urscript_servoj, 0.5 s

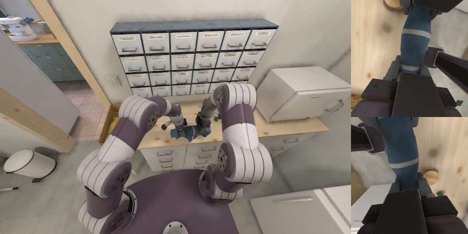R joints 14 6 52 88 6 36 -109, 400 -261 169, 0 7 -100, 100 -1 0, 44. L joints -39 32 26 83 20 33 -68, 401 -139 171, 0 -24 -97, -100 0 0, 46. Torso joints 809. Base. Head -11 52. Camera 17 -17 829, 61 -12 -78, -20 -98 0
servoj([0.2491, 0.0971, 0.9080, 1.5326, 0.1132, 0.6264, -1.9071]) # right
rq_move(137) # right
servoj([-0.6773, 0.5536, 0.4459, 1.4461, 0.3561, 0.5715, -1.1844]) # left
rq_move(130) # left
set_torso([0.809])
set_base([0.000, 0.000, 0.0000])
set_head([-0.1997, 0.8989])

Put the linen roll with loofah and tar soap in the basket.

servoj([0.2514, 0.0953, 0.9083, 1.5338, 0.1147, 0.6264, -1.9106]) # right
rq_move(144) # right
servoj([-0.6787, 0.5539, 0.4453, 1.4460, 0.3542, 0.5715, -1.1815]) # left
rq_move(138) # left
set_base([0.006, 0.007, 0.0474])
